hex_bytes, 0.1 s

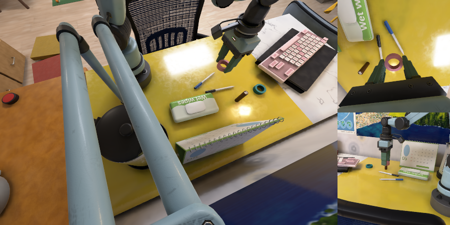R 216 338 333, 0 100 1, -36 -1 93, 47. Camera 440, 0 93 36, 100 0 0

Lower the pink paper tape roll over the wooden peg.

7AA6F18048008008008AE
